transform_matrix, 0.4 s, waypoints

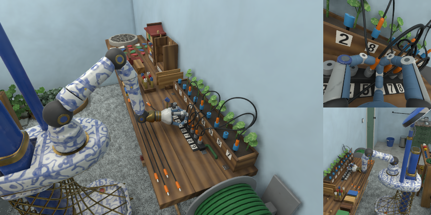R 654 2 68, 96 -25 -8, -26 -96 -4, 6, tips 0 -13 131, 8 8 131, -3 9 131. Base. Camera 278 -726 750, 24 76 -61, 95 -32 -3
matrix: 0.068 -0.259 0.964 0.654 -0.064 -0.965 -0.254 0.002 0.996 -0.044 -0.082 0.068; gripper: 0.006; thumb: 0.000 -0.013 0.131; index: 0.008 0.008 0.131; middle: -0.003 0.009 0.131
base: 0.000 0.000 0.000

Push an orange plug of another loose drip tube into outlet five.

matrix: 0.069 -0.259 0.964 0.654 -0.060 -0.965 -0.255 0.000 0.996 -0.041 -0.082 0.055; gripper: 0.019; thumb: 0.000 0.011 0.112; index: -0.018 -0.011 0.101; middle: 0.018 -0.011 0.100
